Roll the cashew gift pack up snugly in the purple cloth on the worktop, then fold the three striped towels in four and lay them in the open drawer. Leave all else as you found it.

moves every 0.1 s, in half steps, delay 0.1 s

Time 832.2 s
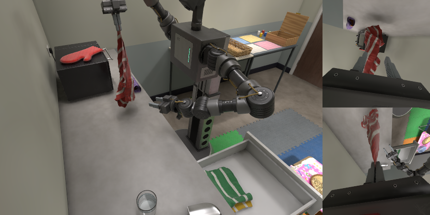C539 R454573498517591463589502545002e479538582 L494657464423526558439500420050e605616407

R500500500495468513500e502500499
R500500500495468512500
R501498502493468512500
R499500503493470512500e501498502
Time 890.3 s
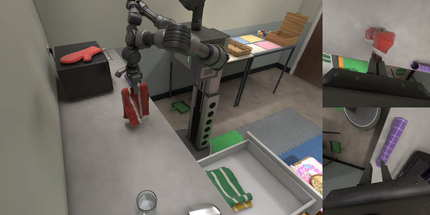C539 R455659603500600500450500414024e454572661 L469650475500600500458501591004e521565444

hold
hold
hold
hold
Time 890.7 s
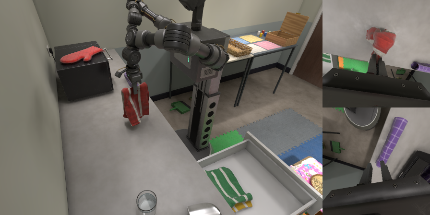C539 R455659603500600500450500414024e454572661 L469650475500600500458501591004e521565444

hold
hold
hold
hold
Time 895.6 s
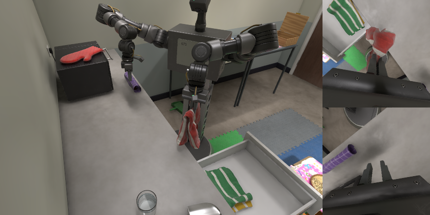C539 R455659527500600500511500401024e420572573 L544650433500600501409500541004e603563439

L521498507503468501500
L521500507504466500500
L521500507504466500500
L520498508504466500500
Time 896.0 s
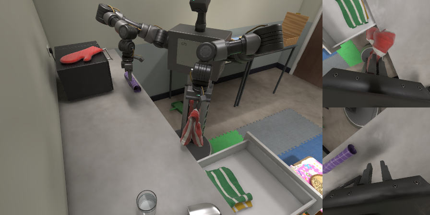C539 R455659527500600500511500401024e420572573 L548650434499600503402499521004e608564438

L520498508504466500500
L520498508504466500500
L520498508504466498500
L521498507502466499500
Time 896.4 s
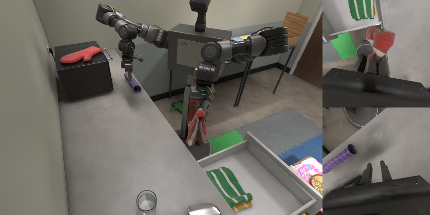C539 R455659527500600500511500401024e420572573 L552650435498600506400499498004e613565436

L521498507503466501500
L520498508503468501500
L520498508504466500500e526502498
L522502509504466500500e527502500
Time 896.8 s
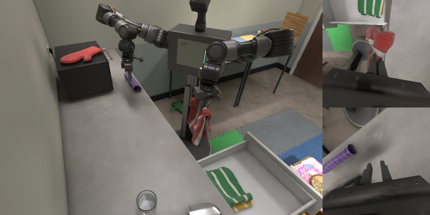C539 R455659527500600500511500401024e420572573 L556649437497600507403499475004e618567435

L525502510506466499500e530504498
L529504510505468497500e532498502
L530504512505466497500e530490507
L533504513505466497500e534494506
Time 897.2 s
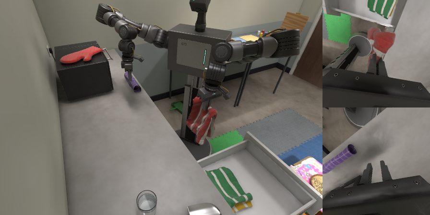C539 R455659527500600500511500401024e420572573 L561650439496599510412501453004e624567435

L532504515507466496500e536504500
L531504514507466496500e537510498
L531506514507468496500e535512498
L530504512505468497500e538512499
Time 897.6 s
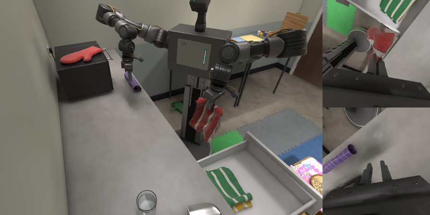C539 R455659527500600500511500401024e420572573 L567651441495599513425505434004e630567436

L531504514505468497500e538512501
L531504514505466497500e541510502
L531504514508466498500
L530504512508468498500
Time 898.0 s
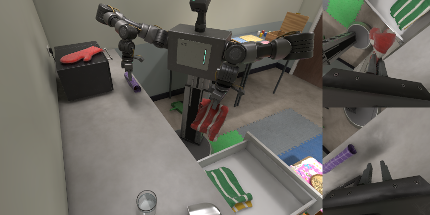C539 R455659527500600500511500401024e420572573 L573652444494599515442509419004e638570436

L530506512507468496500
L531508514507468496500
L534510514507466496500
L537516515507466496500
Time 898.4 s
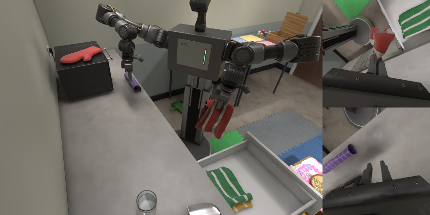C539 R455659527500600500511500401024e420572573 L580653447491598519462514409004e646573437

L538522515508468494500
L541526515510468493500
L541526515510468493500
L541524515509468496500e546522513
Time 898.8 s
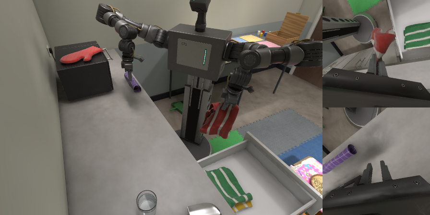C539 R455659527500600500511500401024e420572573 L587658449491597523484521403004e654578437

L542526517509468496500
L542526517511468495500
L541526515510468493500
L542526513510468493500
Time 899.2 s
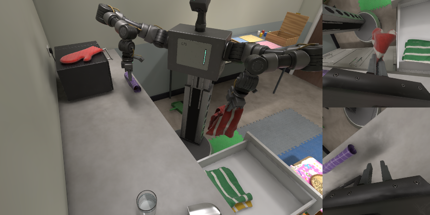C539 R455659527500600500511500401024e420572573 L596663453488596527506528404004e663583440

L540526514510468493500
L542530517511468495500
L540536518509470496500
L537550515504476496500
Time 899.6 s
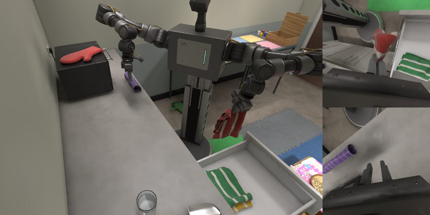C539 R455659527500600500511500401024e420572573 L604669456486594530529533410004e672590443

L530562512502484495500
L524570508503490496500
L518572505501492497500
L512566501
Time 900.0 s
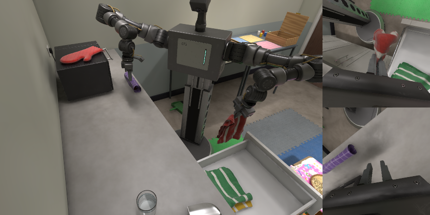C539 R455659527500600500511500401024e420572573 L610682458485594531539535415004e678598445

L505556497
L503542496500500500500
L501528497
L501516497
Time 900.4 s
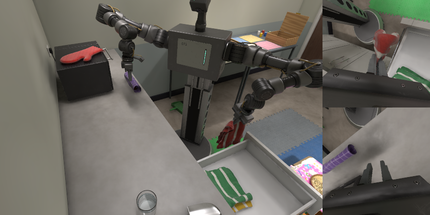C539 R455659527500600500511500401024e420572573 L611692457486594531540534415004e677604444

hold
hold
hold
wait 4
L502500495
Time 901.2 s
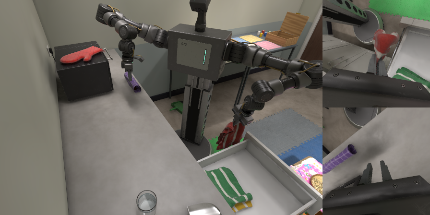C539 R455659527500600500511500401024e420572573 L611693457486594531540534415004e677605444

L505500488
L507502479
L511502472
L514504464
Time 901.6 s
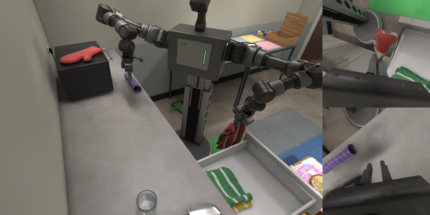C539 R455659527500600500511500401024e420572573 L612694455485594531540534415004e678605444

L517504458
L518506455
L518506455
L516506456
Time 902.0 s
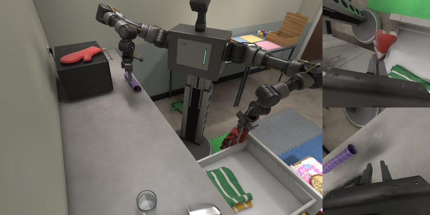C539 R455659527500600500511500401024e420572573 L614694448485594531540534415004e678605445

L516504456
L516506456
L519510457
L520516459
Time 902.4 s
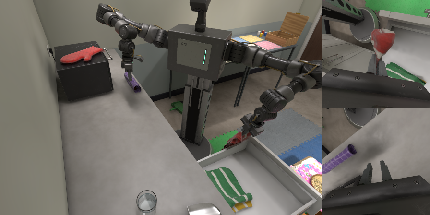C539 R455659527500600500511500401024e420572573 L618696438485594531540534415004e677605444

L520520459
L518520460
L518520460
L517520463
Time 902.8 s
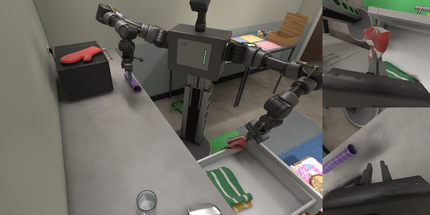C539 R455659527500600500511500401024e420572573 L622699430485594531540534415004e675606442

L518522460
L519522462e488518490
L519522462e486516489
L517524463
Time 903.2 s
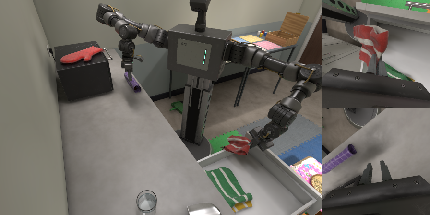C539 R455659527500600500511500401024e420572573 L626704422485594531540534415004e673608440

L517526463
L518528464500498500500
L516528465
L516528465500500500500
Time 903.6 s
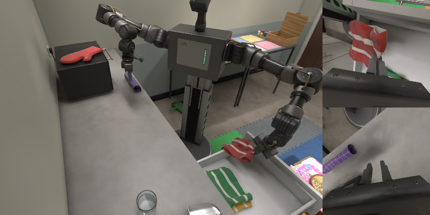C539 R455659527500600500511500401024e420572573 L629709415485594531540535415004e668611438

L516528465e473526486
L516528465500500500500
L516530465
L516530465
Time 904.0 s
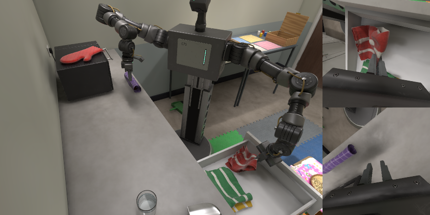C539 R455659527500600500511500401024e420572573 L632715408485594532540535415004e663615435

L515532468500500500500
L515532468
L515532468
L515534468500498500500
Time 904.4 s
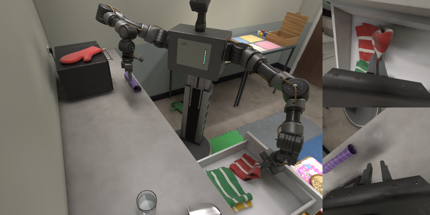C539 R455659527500600500511500401024e420572573 L635720402485593532540536415004e655621431

L516536470
L514536471e433562491
L514536471e428568495
L510532475e439564503
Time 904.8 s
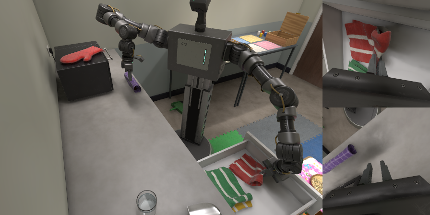C539 R455659527500600500511500401024e420572573 L639728395484593532540536416004e643630429

L509526478e458550505
L507520483
L506514490
L504508494
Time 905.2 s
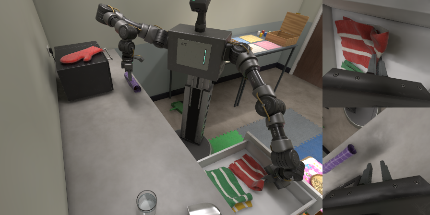C539 R455659527500600500511500401024e420572573 L640733391484593533540536416004e633641430

hold
hold
hold
L501500502500500500532
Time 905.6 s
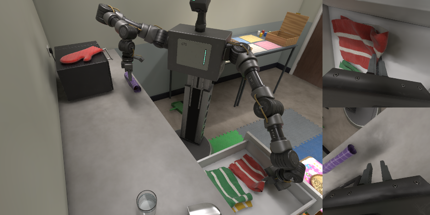C539 R455659527500600500511500401024e420572573 L641735390484593532540536416004e633643430

hold
hold
hold
hold
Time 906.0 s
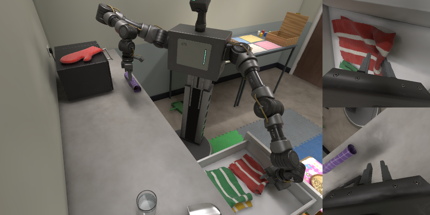C539 R455659527500600500511500401024e420572573 L641735390484593532540536416031e633643430

hold
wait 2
L501498497
L503494492497500499500
L506490486494500496500
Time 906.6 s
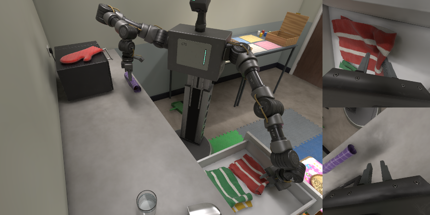C539 R455659527500600500511500401024e420572573 L641734389484593532540536416036e633643430

L509482482491500495500
L509474482491500495500
L509464482491500495500
L508458485491500495500
